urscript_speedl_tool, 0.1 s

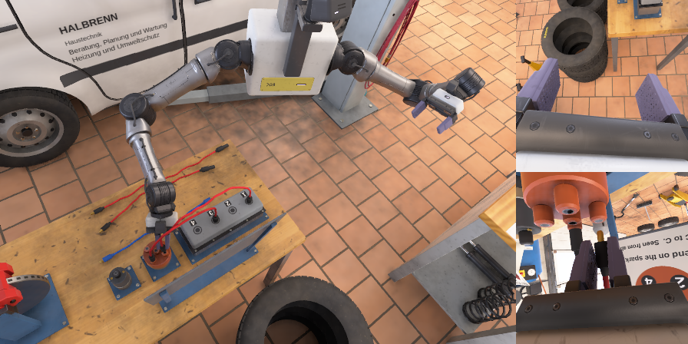R -194 1092 386, 6 72 -69, 100 0 8, 16. L 662 787 741, -65 55 -53, -47 27 84, 94. Camera 1263, 9 84 53, 99 -11 0

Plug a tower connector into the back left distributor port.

speedl(in_tool([0.017, 0.002, 0.020, 0.00, 0.00, 0.00]), a=5) # right
rq_move(255) # right
speedl(in_tool([0.000, 0.000, 0.000, 0.00, 0.00, 0.00]), a=5) # left
rq_move(0) # left
